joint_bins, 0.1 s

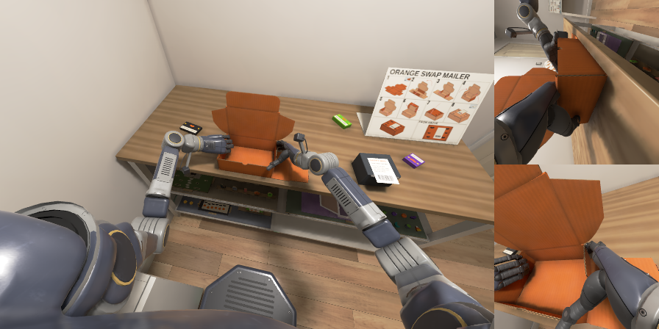R joints 32 42 -71 76 55 -39 56, 582 16 51, -4 81 -59, 98 -9 -18, 96, tips 18 -37 106, 21 130 107, 4 131 108, -13 131 104, -30 124 85. L joints 38 31 -28 68 72 -69 -126, 610 219 33, 73 -12 -67, 4 99 -13, 5, tips 8 -39 121, 21 -58 123, 4 -59 124, -12 -60 121, -28 -62 109. Torso joints 562. Base. Head 12 53. Camera 100 15 616, 59 12 -80, 20 -98 0

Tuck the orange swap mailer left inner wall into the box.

128 128 128 128 128 128 128 255 128 128 128 128 128 128 128 127 127 128 128 128 128 128 128 128 128 128 127 128 129 126 0 128 128 128 128 128 128 128 128 128 128 128 128 128 128 128 128 128 128 128 128 128
